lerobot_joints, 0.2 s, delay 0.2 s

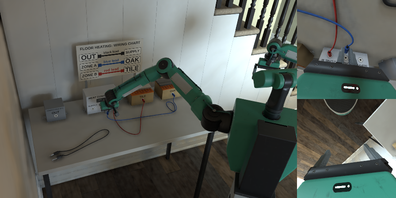R joints 120 17 -89 93 -60 98 -102, 502 5 393, 0 0 -100, 0 100 0, 110. L joints 112 47 115 78 -81 -52 -95, 300 914 53, 38 32 -87, -64 77 0, 13. Torso joints 609. Base. Camera -1143 284 1226, 80 20 -56, 28 -96 6
{"right_j1.pos": 120.4, "right_j2.pos": 17.5, "right_j3.pos": -89.5, "right_j4.pos": 93.3, "right_j5.pos": -60.4, "right_j6.pos": 97.5, "right_j7.pos": -102.0, "right_grip.pos": 100, "left_j1.pos": 112.4, "left_j2.pos": 46.5, "left_j3.pos": 115.0, "left_j4.pos": 78.0, "left_j5.pos": -81.2, "left_j6.pos": -51.6, "left_j7.pos": -95.0, "left_grip.pos": 12, "t1.pos": 608.6, "forward.pos": 0.0, "left.pos": 0.0, "turn_left.pos": 0.0}

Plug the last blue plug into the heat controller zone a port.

{"right_j1.pos": 120.4, "right_j2.pos": 17.5, "right_j3.pos": -89.5, "right_j4.pos": 93.3, "right_j5.pos": -60.4, "right_j6.pos": 97.5, "right_j7.pos": -102.0, "right_grip.pos": 100, "left_j1.pos": 110.7, "left_j2.pos": 47.9, "left_j3.pos": 115.8, "left_j4.pos": 73.4, "left_j5.pos": -82.1, "left_j6.pos": -51.5, "left_j7.pos": -91.9, "left_grip.pos": 0, "t1.pos": 608.6, "forward.pos": 0.1, "left.pos": 0.1, "turn_left.pos": 0.0}
